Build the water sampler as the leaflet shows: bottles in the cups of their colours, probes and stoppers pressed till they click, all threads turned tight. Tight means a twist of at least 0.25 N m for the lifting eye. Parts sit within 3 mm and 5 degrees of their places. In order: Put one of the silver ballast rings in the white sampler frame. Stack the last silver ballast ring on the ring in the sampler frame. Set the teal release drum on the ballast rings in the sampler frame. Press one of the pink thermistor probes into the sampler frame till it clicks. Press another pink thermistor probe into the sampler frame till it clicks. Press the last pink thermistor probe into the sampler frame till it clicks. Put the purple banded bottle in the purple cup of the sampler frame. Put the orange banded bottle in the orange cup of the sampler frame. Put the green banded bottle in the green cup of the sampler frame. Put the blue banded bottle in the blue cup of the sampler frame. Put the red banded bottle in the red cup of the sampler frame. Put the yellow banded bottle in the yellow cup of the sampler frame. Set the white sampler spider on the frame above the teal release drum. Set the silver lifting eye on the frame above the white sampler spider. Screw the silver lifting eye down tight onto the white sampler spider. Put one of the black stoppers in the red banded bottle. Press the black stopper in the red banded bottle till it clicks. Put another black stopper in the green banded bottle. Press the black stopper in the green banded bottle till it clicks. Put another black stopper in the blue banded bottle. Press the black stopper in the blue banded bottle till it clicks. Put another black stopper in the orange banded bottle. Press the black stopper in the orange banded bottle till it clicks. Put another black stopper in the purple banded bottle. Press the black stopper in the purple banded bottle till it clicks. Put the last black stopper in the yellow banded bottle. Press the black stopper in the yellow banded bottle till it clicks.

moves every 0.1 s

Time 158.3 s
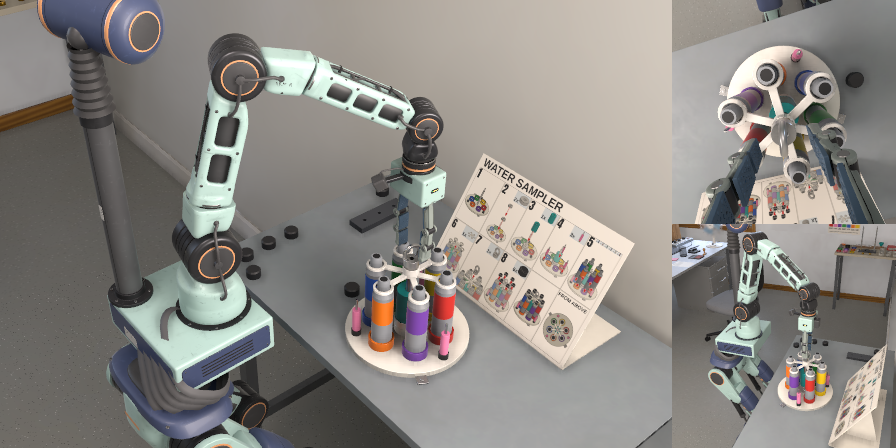C537 R537758578499600500434499575056e458653562

R500500500500454500500
R500500500500449500500
R500500500500449500500
R500500500500449499500
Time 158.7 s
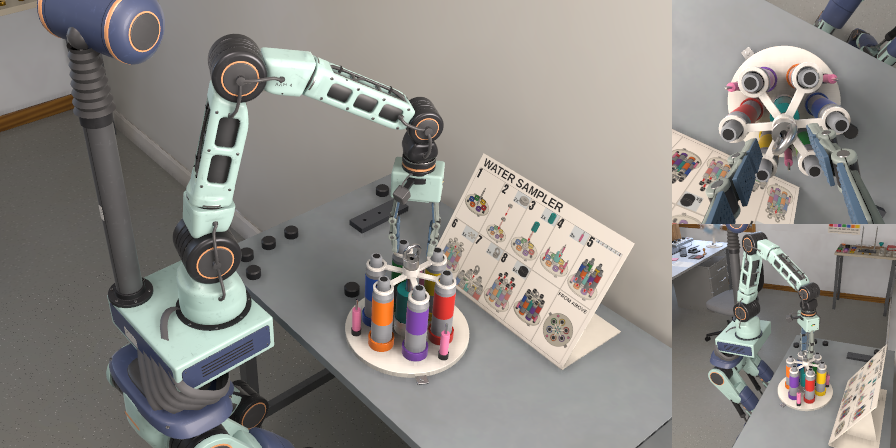C537 R537758578499600500402499519056e458653561

R500500500500449500500
R500500500500448500500
R500500500500449500500
R499500500500449500500
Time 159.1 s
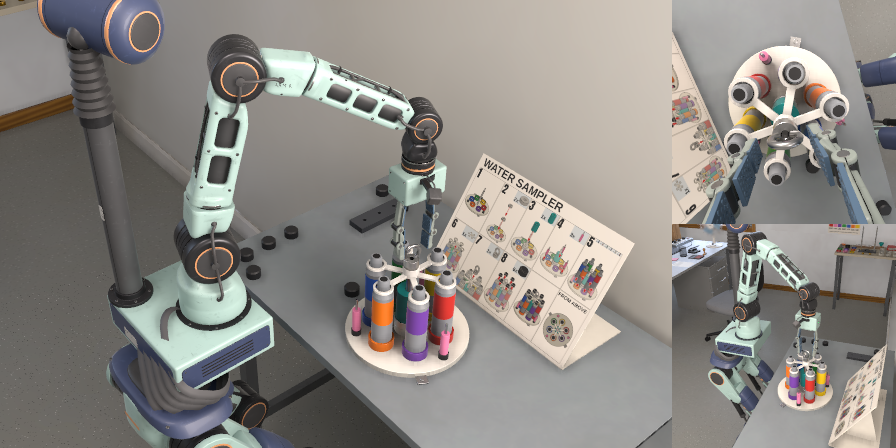C537 R537758578499600500422500438056e458652560

R500500500500449500500
R501500500500448500500e501501495
R500500500500448500500
R500500499500449500500
